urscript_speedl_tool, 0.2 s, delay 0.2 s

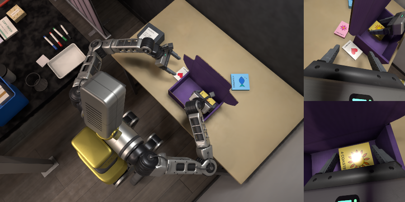R 219 1238 363, 45 79 41, 68 -1 -73, 102. L 58 1165 532, 68 69 -23, -27 -4 -96, 87. Base. Camera 1264, -6 96 28, 100 6 0

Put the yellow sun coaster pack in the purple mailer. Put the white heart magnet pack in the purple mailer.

speedl(in_tool([0.092, 0.015, -0.161, 0.10, -0.03, -0.16]), a=5) # right
rq_move(36) # right
speedl(in_tool([-0.037, -0.033, 0.014, -0.52, 0.10, 0.49]), a=5) # left
rq_move(26) # left
set_base([0.000, 0.000, 0.00])
